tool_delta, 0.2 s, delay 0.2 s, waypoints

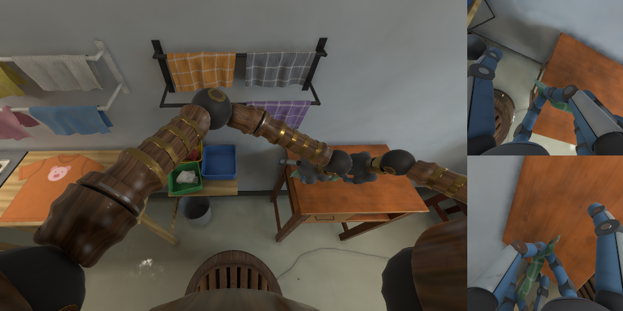R 506 734 435, -1 90 44, -33 41 -85, 0, tips 0 -10 178, 116 0 177, 0 9 177, -116 0 177. L 316 730 434, -1 90 44, 33 -42 85, 0, tips 0 9 177, 116 0 177, 0 -10 177, -115 0 177. Base. Head 0 54. Camera 860, 0 82 58, 100 0 0

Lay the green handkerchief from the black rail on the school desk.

R501503504t500506496i500500499m500492496r500500500 L499496505501499500501t500495497i501500500m500508496r499500500 B500500500
